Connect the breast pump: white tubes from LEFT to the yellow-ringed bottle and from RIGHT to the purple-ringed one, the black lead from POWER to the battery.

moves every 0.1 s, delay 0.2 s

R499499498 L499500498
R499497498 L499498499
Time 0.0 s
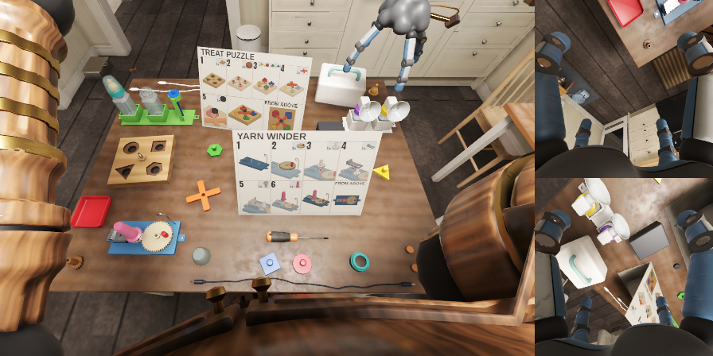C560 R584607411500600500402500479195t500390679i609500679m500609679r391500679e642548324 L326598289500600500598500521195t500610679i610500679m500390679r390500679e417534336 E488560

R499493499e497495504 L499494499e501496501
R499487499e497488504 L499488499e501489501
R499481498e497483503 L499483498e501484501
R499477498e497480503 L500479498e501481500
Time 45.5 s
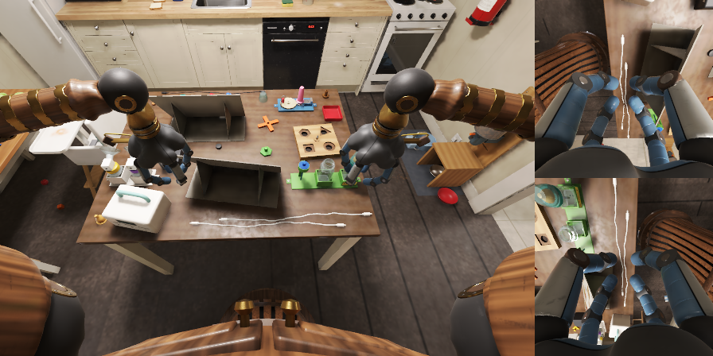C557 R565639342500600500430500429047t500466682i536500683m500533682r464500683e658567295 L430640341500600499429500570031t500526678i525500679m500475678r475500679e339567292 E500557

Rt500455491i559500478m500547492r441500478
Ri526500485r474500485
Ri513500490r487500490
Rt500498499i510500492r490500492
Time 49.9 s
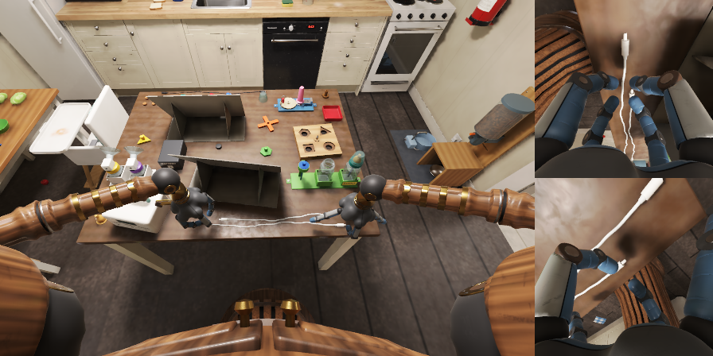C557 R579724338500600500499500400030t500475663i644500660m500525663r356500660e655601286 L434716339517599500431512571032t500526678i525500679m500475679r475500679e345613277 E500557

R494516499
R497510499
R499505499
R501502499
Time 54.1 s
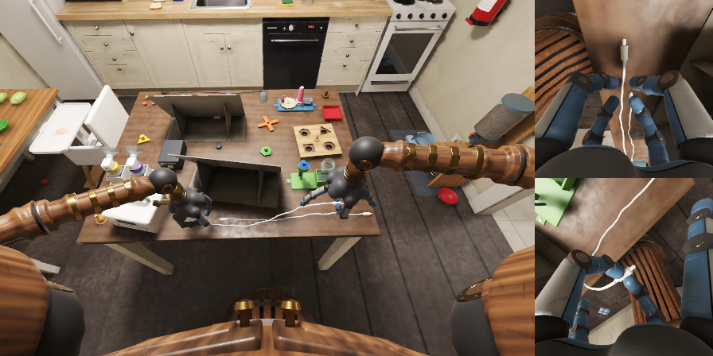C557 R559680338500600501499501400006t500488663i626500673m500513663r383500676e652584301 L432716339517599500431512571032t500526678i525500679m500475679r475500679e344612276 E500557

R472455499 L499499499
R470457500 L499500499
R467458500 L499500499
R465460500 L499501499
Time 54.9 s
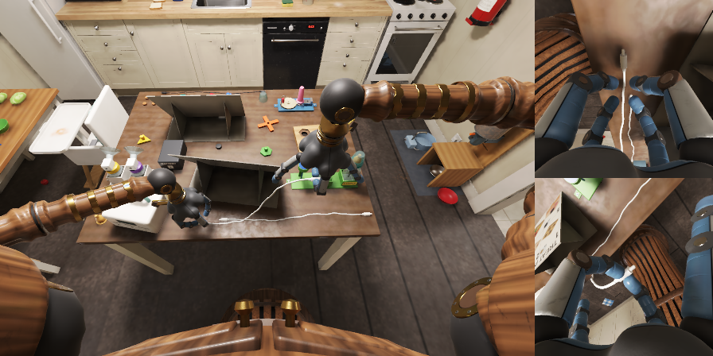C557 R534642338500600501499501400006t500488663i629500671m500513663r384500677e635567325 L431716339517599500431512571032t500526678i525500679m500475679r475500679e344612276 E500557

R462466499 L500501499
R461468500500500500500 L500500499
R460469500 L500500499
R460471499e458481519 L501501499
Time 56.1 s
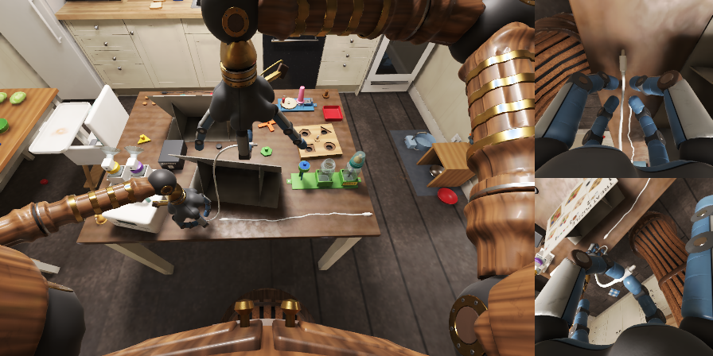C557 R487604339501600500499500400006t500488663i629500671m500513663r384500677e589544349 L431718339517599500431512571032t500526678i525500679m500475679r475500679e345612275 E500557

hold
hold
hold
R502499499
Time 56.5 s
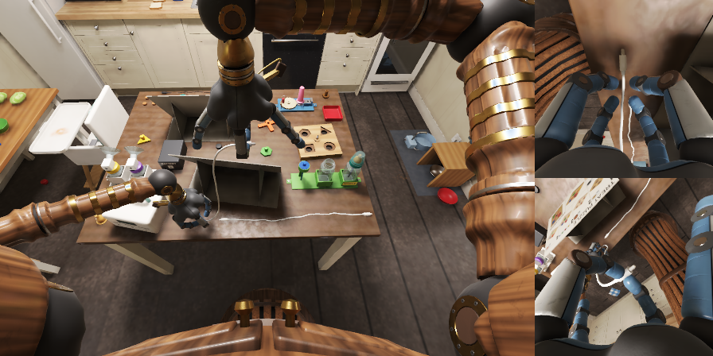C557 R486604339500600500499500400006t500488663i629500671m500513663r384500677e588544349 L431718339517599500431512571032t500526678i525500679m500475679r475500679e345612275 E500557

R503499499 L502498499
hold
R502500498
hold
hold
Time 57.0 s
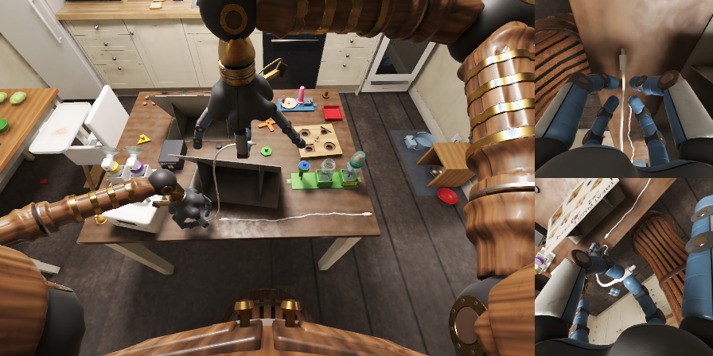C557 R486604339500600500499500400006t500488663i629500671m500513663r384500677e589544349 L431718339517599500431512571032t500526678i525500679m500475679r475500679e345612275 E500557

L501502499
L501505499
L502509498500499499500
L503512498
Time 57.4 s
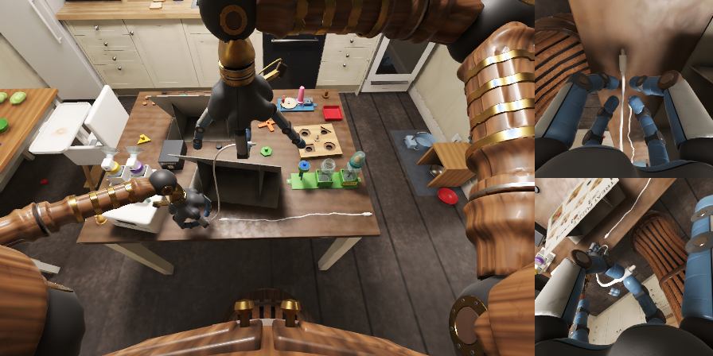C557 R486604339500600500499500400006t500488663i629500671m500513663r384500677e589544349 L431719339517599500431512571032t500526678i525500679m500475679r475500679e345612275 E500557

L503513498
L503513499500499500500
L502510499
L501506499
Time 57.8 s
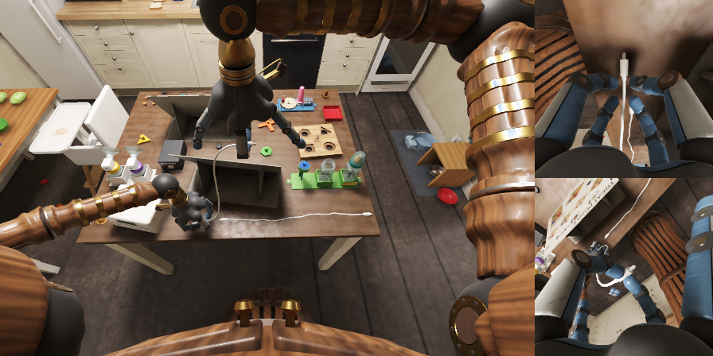C557 R486604339500600500499500400006t500488663i629500671m500513663r384500677e589544349 L432724339518598500430513571032t500526678i525500679m500475679r475500679e346615275 E500557

L501502499
L501500498
hold
L501499499
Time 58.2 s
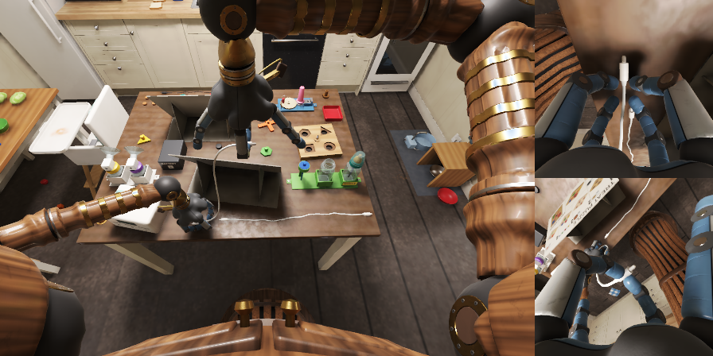C557 R486604339500600500499500400006t500488663i629500671m500513663r384500677e589544349 L432727339518598500430513570032t500526678i525500679m500475679r475500679e348617275 E500557

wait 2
Lt500496500i496500500m500504500r504500500
hold
Lt500496500i495500500m500505500r505500500
Lt500496500i495500500m500505500r505500500
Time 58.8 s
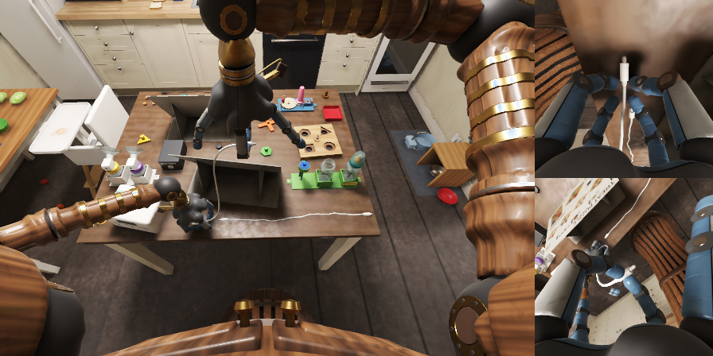C557 R486604339500600500499500400006t500488663i629500671m500513663r384500677e589544349 L432727339518598500430513570028t500524679i524500679m500476679r476500679e348617275 E500557

Lt500496500i495500500m500505500r505500500
Lt500496500i495500500m500505500r505500500
Lt500496500i495500500m500505500r505500500
Lt500496500i495500500m500505500r505500500
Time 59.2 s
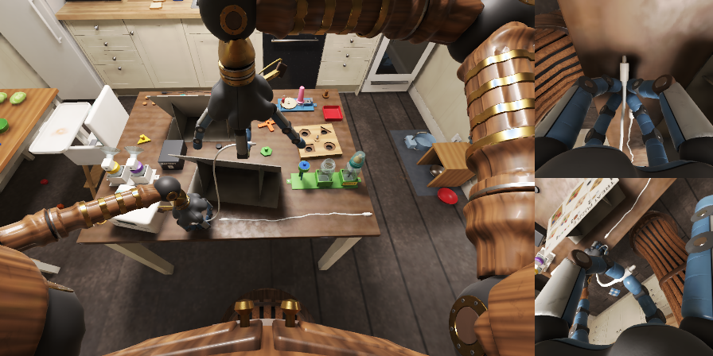C557 R486604339500600500499500400006t500488663i629500671m500513663r384500677e589544349 L432727339518598500430513570017t500519679i518500679m500482679r482500679e348617275 E500557

Lt500496500i494500500m500505500r506500500
Lt500496501i494500500m500506500r506500500
Lt500495500i494500499m500506499r506500499
Lt500494500i492500501m500508500r508500501
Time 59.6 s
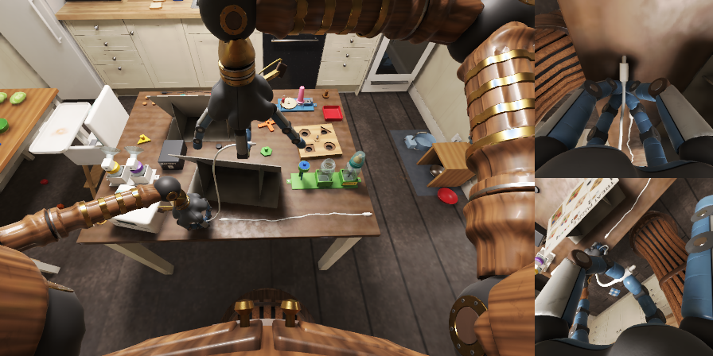C557 R486604339500600500499500400006t500488663i629500671m500513663r384500677e589544349 L432727339518598500430513570007t500514679i513500680m500487680r488500680e348617275 E500557

Lt500493499i490500500m500509500r509500500
Lt500491498i489500498m500511498r510500498
Lt500489499i492500497
Lt500488494i483501492m500515493r515500493
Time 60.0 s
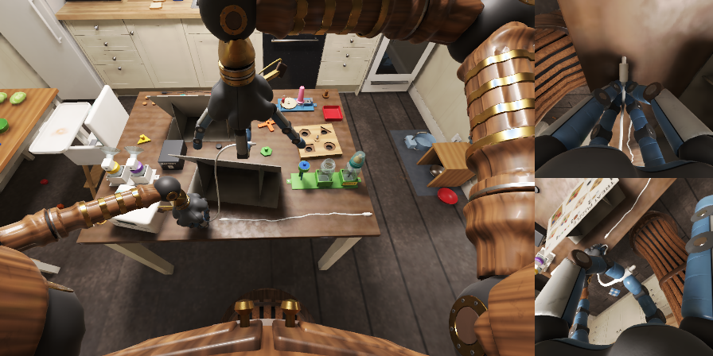C557 R486604339500600500499500400006t500488663i629500671m500513663r384500677e589544349 L432727339518598500430513570003t500512682i512499684m500489683r490500684e348617275 E500557

Lt500482488i472501485m500526486r526500486
Lt500482488i470501484m500528485r528500485
hold
hold
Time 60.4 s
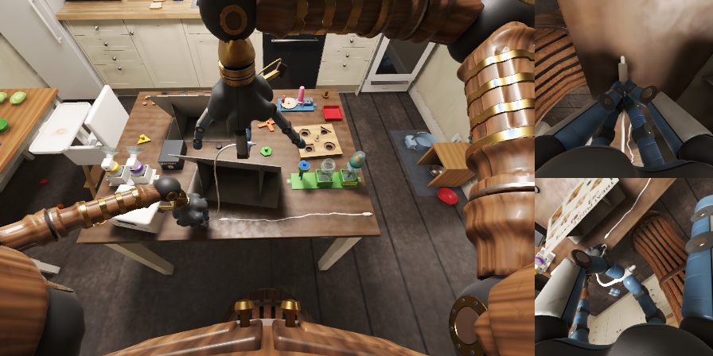C557 R486604339500600500499500400006t500488663i629500671m500513663r384500677e589544349 L432727339518598500430513570001t500511682i510500683m500491683r491501684e348617275 E500557

hold
hold
hold
hold
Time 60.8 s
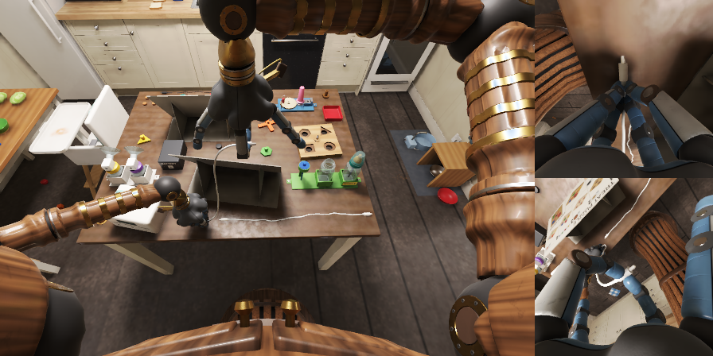C557 R486604339500600500499500400006t500488663i629500671m500513663r384500677e589544349 L432727339518598500430513570001t500511682i510500684m500491683r491501683e348617275 E500557

L501496499
R503501498 L501492499
R508507498 L501489499
R513515499e514507497 L502488499
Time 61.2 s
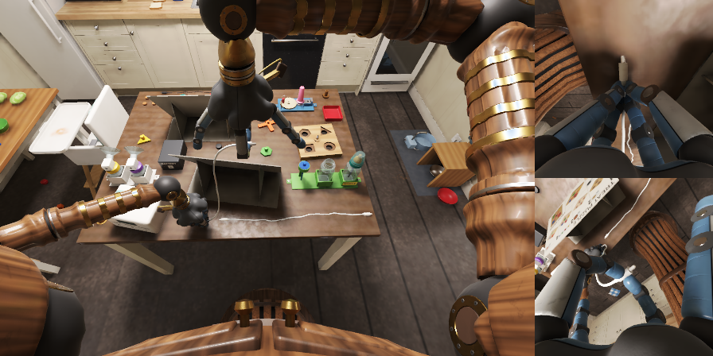C557 R486604339500600500499500400006t500488663i629500671m500513663r384500677e589544349 L432726339518598500430513570001t500511682i510500684m500491683r491501683e347617275 E500557

R520524499 L503489499500500501500
R526532498 L504492499500500502500
R530538498 L504494499500500502500
R533541498e533525489 L505496499500500502500
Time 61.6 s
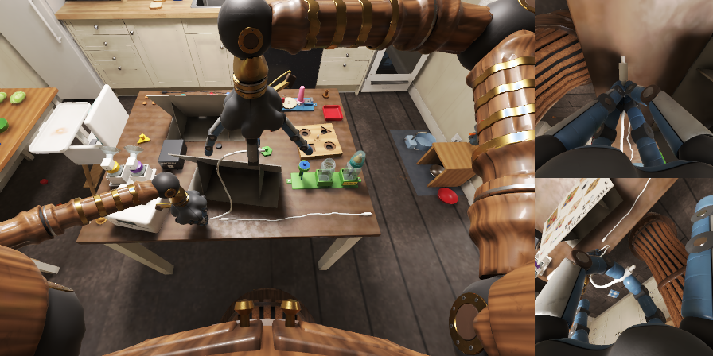C557 R493612339500600500499500400006t500488663i629500671m500513663r384500677e595547348 L433721339517598500430512570001t500511682i510500684m500491683r491501683e346615275 E500557

R533541498e533525487 L504497499500500502500
R532541498e532525486 L504498499500500502500
R532542497e532525483 L503498499500500502500
R532542498500500500500e532525481 L504497499500500502500
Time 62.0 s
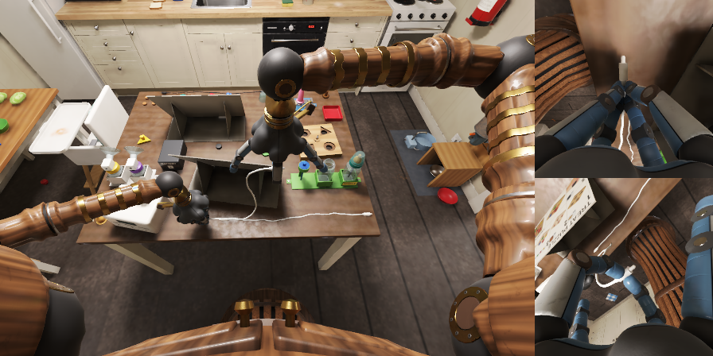C557 R506631339500600500499500400005t500488663i629500671m500513663r384500677e608559343 L434720339514599500429510570001t500511682i510500684m500491683r491501683e347615277 E500557

R533541498e531524479 L504497499500500502500
R533542498e530523478 L504498499500500502500
R533541498e528520477 L504497499500500502500
R533541498e526520476 L504497499500500502500
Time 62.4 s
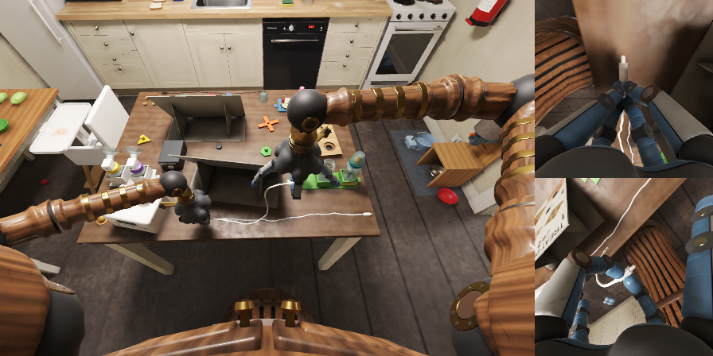C557 R520650338500600500500500400005t500488663i629500671m500513663r384500677e622571335 L435720339511599500429508570001t500511682i510500684m500491683r491501683e348615280 E500557

R532541498e524518476 L504498499500500502500
R532541498e523515476 L503498499500500502500
R532541499 L503497499500500502500
R532542499 L504497499500500502500
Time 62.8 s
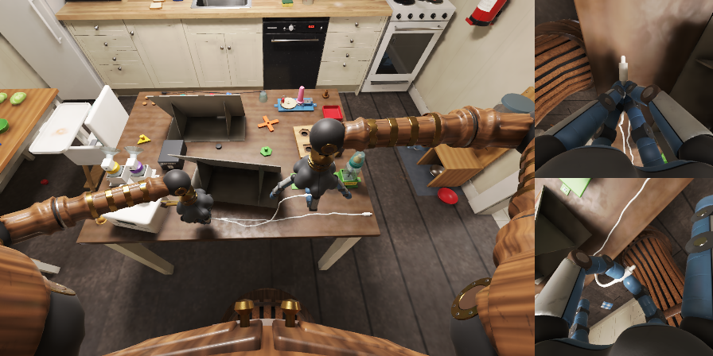C557 R534669338500600500500500400005t500488663i629500671m500513663r384500677e634579324 L436719339508600500429506570001t500511682i510500684m500491683r491501683e349615282 E500557

R532542498 L504498499500500502500
R532541498 L504498499
R532541498 L503497499501500502500
R531541498 L503497499
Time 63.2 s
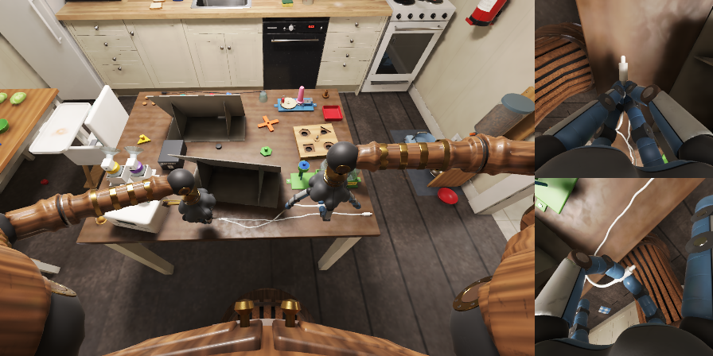C557 R548688338500600499500499400005t500488663i629500671m500513663r384500677e643586313 L437718339506600500429504570001t500511682i510500684m500491683r491501683e350615285 E500557

R531541498 L503498499500500502500
R532541499 L503498499500500502500
R531541499 L503498499500500502500
R529540498 L503498499500500502500
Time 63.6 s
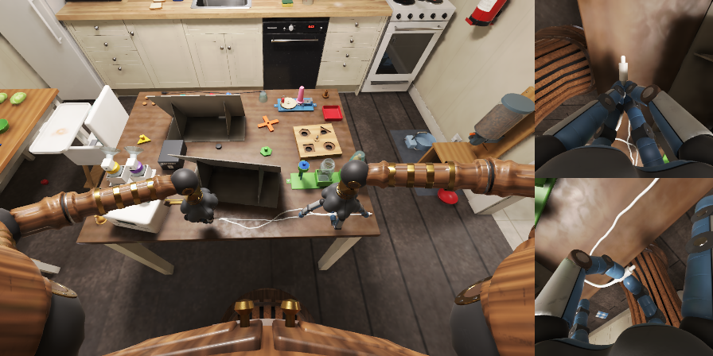C557 R562707338500600500500500400005t500488663i629500671m500513663r384500677e648592303 L439717339503600500429502570001t500511682i510500684m500491683r491501683e351616287 E500557

R524535498 L502498499
R518530499 L501498499500500501500
R511523499
R506516499 L500499499
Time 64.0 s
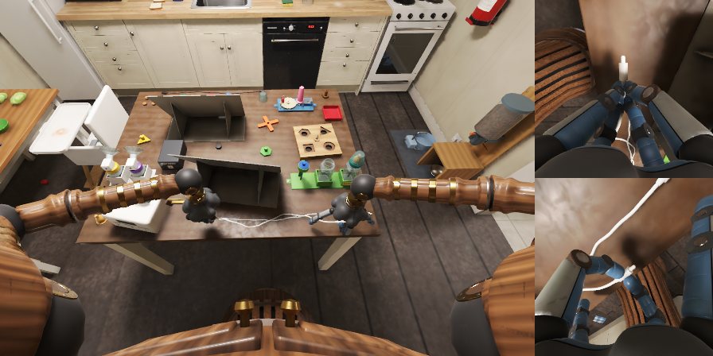C557 R574725338500600500500500400005t500488663i629500671m500513663r384500677e651598296 L439716339501600500429500570001t500511682i510500684m500491683r491501683e352616289 E500557

R501510499
R500505499
hold
R499503499
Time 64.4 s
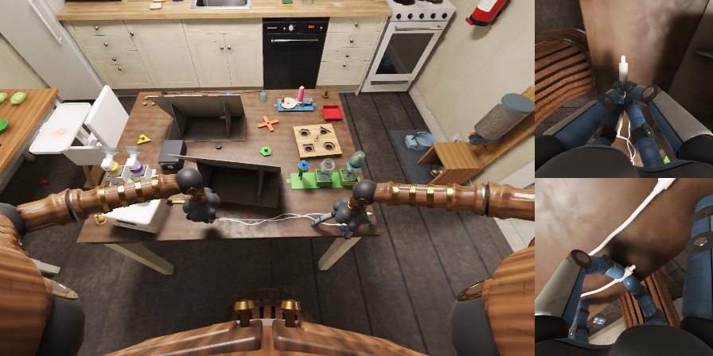C557 R576731338499600500500500400005t500488663i629500671m500513663r383500676e650601294 L440716339500600500429500570001t500511682i510500684m500491683r491501683e353616290 E500557

hold
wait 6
R498504499500500497500t500502498m500497498r501500501
R497505499500500496500t500499500m500499500r500500501
Rm500501500r501500500
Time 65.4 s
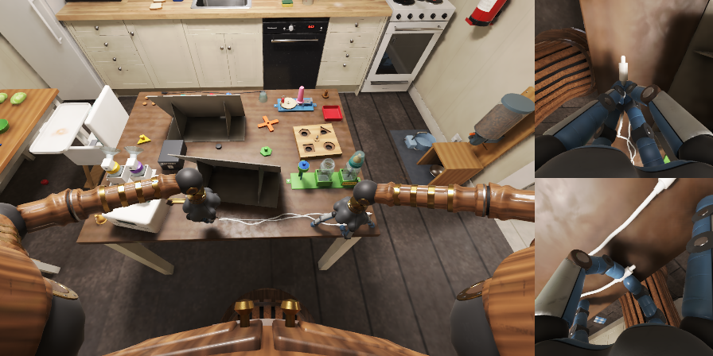C557 R576731338498600500500500400005t500488663i630500670m500513663r383500676e651601294 L440716339500600500429500570001t500511682i510500684m500491683r491501683e353616290 E500557

Rt500498500i499500500m500502500r502500501 L499500500
Rt500497500m500503500r502500501
Rt500497500m500504500r503500501
R498498498t500492500m500508500r492500496 L500499499
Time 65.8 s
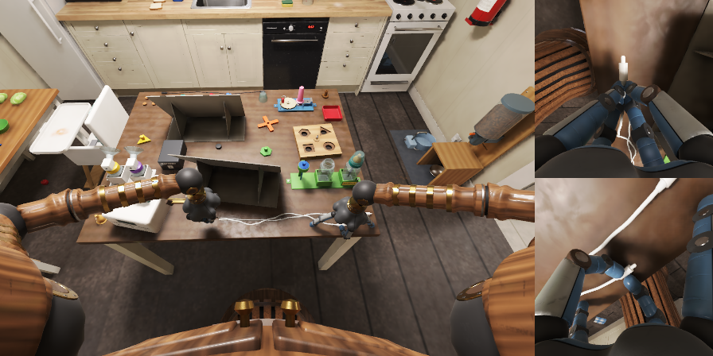C557 R576732339498600500499500400008t500487663i631500670m500514663r380500675e650602294 L440716339500600500429500570001t500511682i510500684m500491683r491501683e353616290 E500557

R498490498t500491500i512500491m500509500r486499492
R498480499i519500485r485500491
R499471499i516500487r484500488e504485503
R500467499i506500495r488500491e505482502
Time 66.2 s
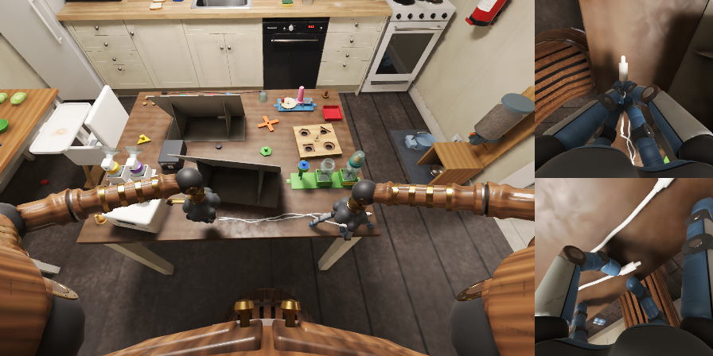C557 R575730338500600500500500400023t500478663i628500672m500521663r372500671e650601295 L439716339500600500429500570001t500511682i510500684m500491683r491501683e352616290 E500557

R500469499i505500496r491500493e505481503
R500477499e503486503
R500486499499500500500e501492502
R500492500i504500496
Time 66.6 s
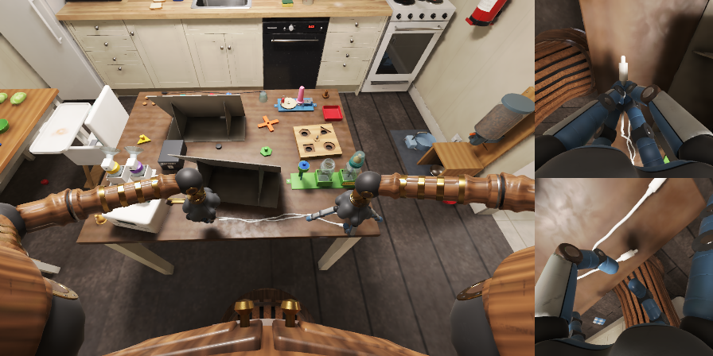C557 R576716338501600501500501400029t500476663i639500664m500525663r356500659e653593295 L440716339500600500429500570001t500511682i510500684m500491683r491501683e353616290 E500557

R500497499
Ri503500497
Ri503500497
hold
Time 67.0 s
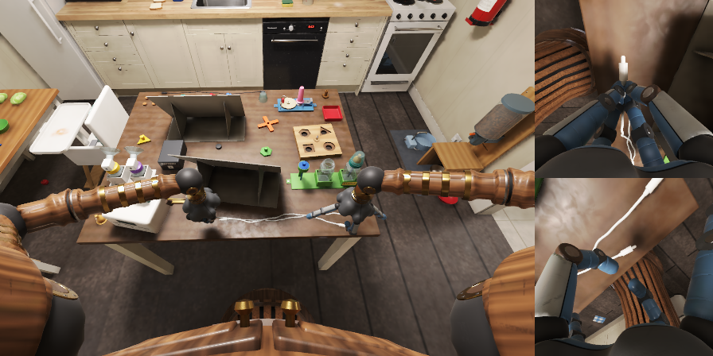C557 R576713338501600500500500400029t500476663i643500661m500525663r355500658e654590295 L439717339500600500429500570001t500511682i510500684m500491683r491501683e353616290 E500557

hold
R499500499i503500497
R499500500
Ri503500497
R499499499i503500497
Ri503500497
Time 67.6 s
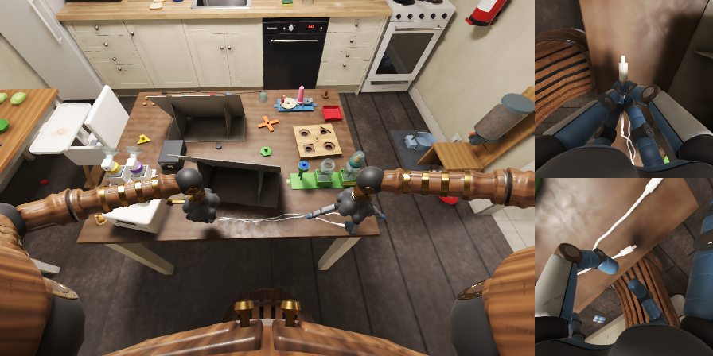C557 R575713338501600500500500400029t500476663i640500662m500525663r355500658e654591295 L439716339500600500429500570001t500511682i510500684m500491683r491501683e353616290 E500557

Ri506500494
Rt500496503i505500495m500504503r501500501
Rt500478513i497500501m500522513r509500507
Rt500451519i484500510m500547519r522500515
Rt500434512i476500512m500566513r530500517
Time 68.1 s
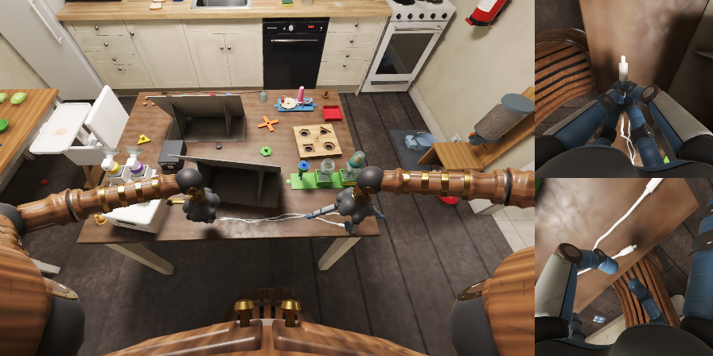C557 R575713338501600500500500400031t500475664i639500663m500525664r355500658e654591295 L439716339500600500429500570001t500511682i510500684m500491683r491501683e353616290 E500557

Rt500445502i481500508m500558502r526500513
Rt500465496i488500503m500539496
hold
hold
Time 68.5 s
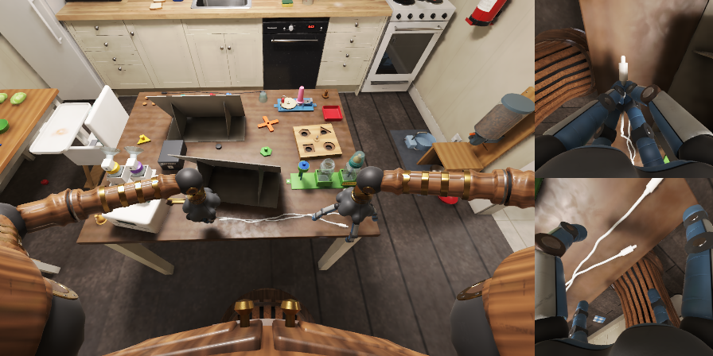C557 R575713338501600500500500400165t500406682i614500678m500591683r384500676e654591295 L439716339500600500429500570001t500511682i510500684m500491683r491501683e353616290 E500557

hold
hold
R500499499500501500500t500510500i494500500m500495500r506500500 L500497499
Rt500514500i488500500m500489500r512500500 L500493499
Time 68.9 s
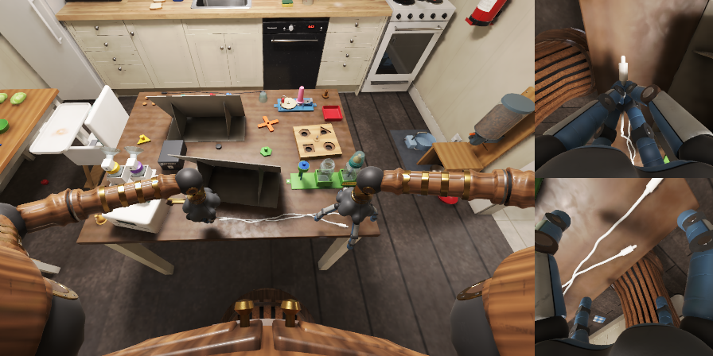C557 R575713338501600500500500400195t500390679i610500679m500609679r390500679e654591295 L439716339500600500429500570001t500511682i510500684m500491683r491501683e353616290 E500557

R499500499500503501500i488500500m500489500r512500500 L501488499
R498500499500504501500t500507500i488500500m500489500r512500500 L503484498
R498499499500506501500t500505500i488500500m500489499r512500500 L505477498
R497499499500509502500t500504500i488500500m500489500r512500500 L508471499
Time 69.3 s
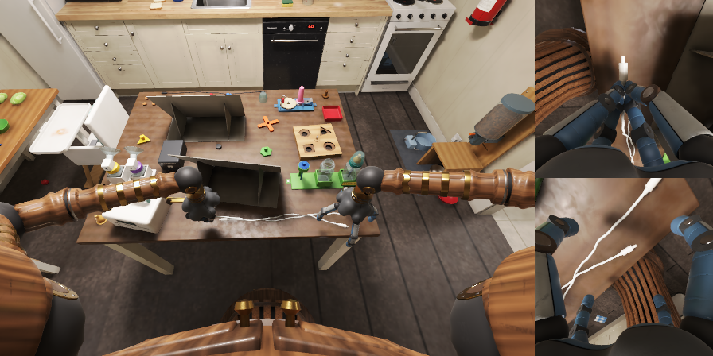C557 R575713338501600499497499400175t500404679i598500679m500599679r402500679e654591294 L440714339500600500429500570001t500511682i510500684m500491683r491501683e352615290 E500557

R496500499500511503500t500505500i488500500m500489500r512500500 L511465499
R495501499500513503500t500507500i488500500m500488500r512500500 L515461499t500478487i468500482m500531482r532499482
R495500499500514503500t500508500i488500500m500488500r512500500 L517458499t500476485i464500479m500535479r536499479
R495500499500514503500t500509500i488500500m500488500r512500500 L519457499t500473483i460500475m500539475r539499475
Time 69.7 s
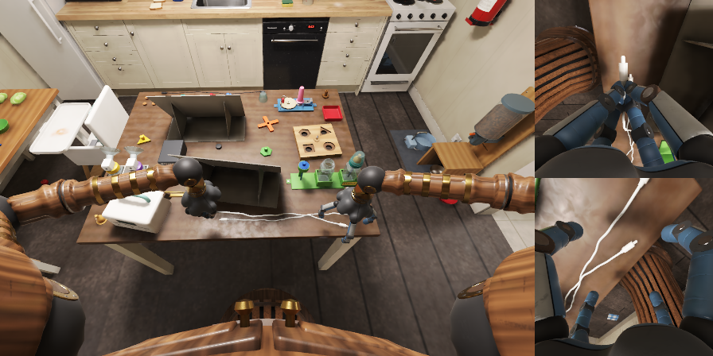C557 R574713338498600499484499401156t500410679i584500679m500585679r416500679e655594291 L443701339500600501429500570001t500511682i510500684m500491683r491501683e352611293 E500557

R495501499500514504500t500509500i488500500m500488500r512500500 L520457499t500471481i457499472m500542472r543499472e512492523
R496500499499514503500t500509500i488500500m500488500r512500500 L522457499499501500500t500468478i453499467m500546468r546499468
R495500499499513503500t500509500i488500500m500488500r512500500 L523457499t500467477i452499465m500547466r547499466
R495500499499512503500t500510500i488500500m500488500r512500500 L523458499t500467478i452499466
